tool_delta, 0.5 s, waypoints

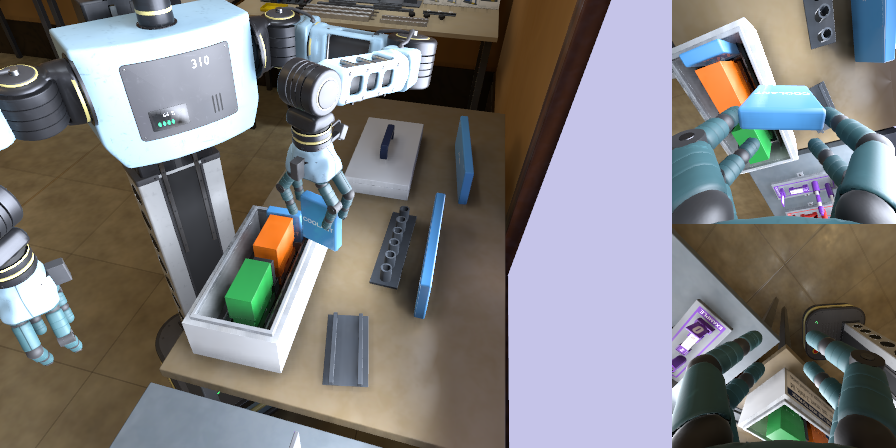R -396 545 375, 0 100 0, -56 0 83, 41, tips 19 -29 131, 19 29 131, -19 29 131, -19 -29 131. L -34 495 595, 1 100 1, 84 0 -55, 72, tips 18 42 131, 19 -46 131, -19 -34 131, -19 34 131. Base. Camera 735, 0 66 75, 100 0 0

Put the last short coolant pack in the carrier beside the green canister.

R500500500500500500500i500500500m500500500r500500500 L357467503500499467484t500489499i500517500m500505500r500495500 B500500500
